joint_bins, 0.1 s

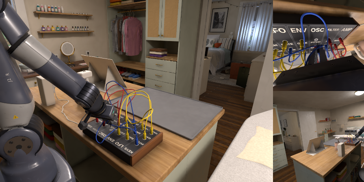R joints 21 4 134 66 29 -100, 375 -17 95, 57 25 -78, -39 92 1, 11. Torso joints 459. Base. Camera -20 -544 470, 69 64 -34, 68 -74 -1

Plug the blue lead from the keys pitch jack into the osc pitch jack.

121 124 119 89 134 172 0 128 128 128 128
